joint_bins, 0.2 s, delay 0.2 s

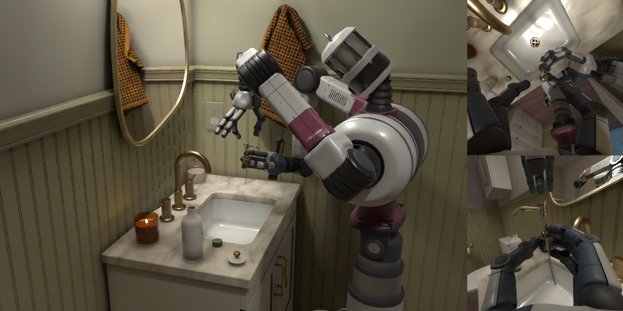R joints 122 12 1 121 -70 100 86, 512 -86 342, 50 83 24, 86 -51 -3, 25, tips 0 -19 144, 23 14 144, 0 24 147, -23 13 144. L joints 136 -6 63 66 -40 -84 119, 516 -83 443, 0 0 -100, -50 -87 0, 49, tips 0 35 145, 23 -102 129, 0 -33 147, -23 -102 129. Torso joints 216. Camera -231 1289 851, 48 -82 -30, -86 -50 0

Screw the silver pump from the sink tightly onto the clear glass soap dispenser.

128 128 128 128 127 129 127 21 128 128 128 128 128 128 128 128 128 128 128 128 129 128 128 129 128 128 129 100 128 128 128 128 128 128 128 128 128 128 128 128 128
